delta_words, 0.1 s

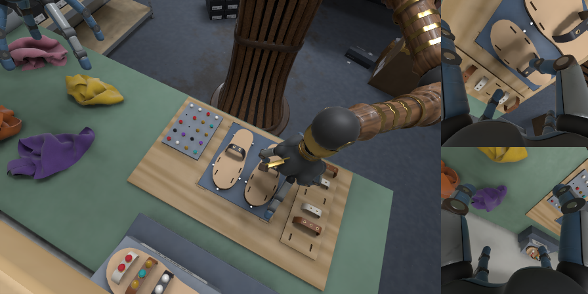R -380 393 442, -3 96 -28, 80 -14 -58, 195, tips 0 -110 179, 109 0 179, 0 109 179, -109 0 179. L 233 615 199, -1 100 1, -89 -1 46, 91, tips 0 55 179, 143 0 160, -1 -55 179, -142 0 161. Camera 743, 5 91 42, 100 -6 0

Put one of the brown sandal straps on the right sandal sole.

R right 0t500500500m500500500 L right 24 near 38 tipaway 0 close 1t500500501i503500498m500500500r497500497
